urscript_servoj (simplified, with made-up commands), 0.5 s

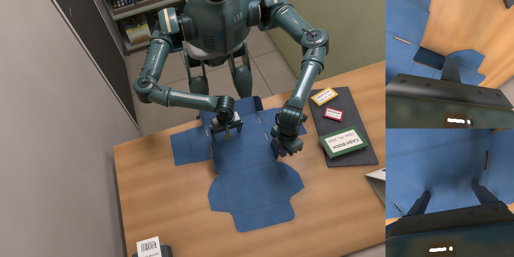R joints 91 26 -94 92 -90 86 -119, 477 -79 15, 1 0 -100, 9 -100 0, 100. L joints 100 12 -107 53 -79 77 -33, 632 101 61, 17 1 -99, 94 30 16, 0. Torso joints 261. Base. Camera 960 -185 971, -49 -3 -87, 18 98 -13
right: servoj([1.5871, 0.4475, -1.6370, 1.6035, -1.5629, 1.5079, -2.0735])
right: rq_move(23)
left: servoj([1.7540, 0.2021, -1.8676, 0.9234, -1.3846, 1.3521, -0.5680])
left: rq_move(255)
set_torso([0.261])
set_base([0.000, 0.000, 0.0000])

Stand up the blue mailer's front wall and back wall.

right: servoj([1.5667, 0.4413, -1.6470, 1.5855, -1.5657, 1.4964, -2.0879])
left: servoj([1.7138, 0.1266, -1.8640, 0.7835, -1.3819, 1.3519, -0.6284])
set_torso([0.260])
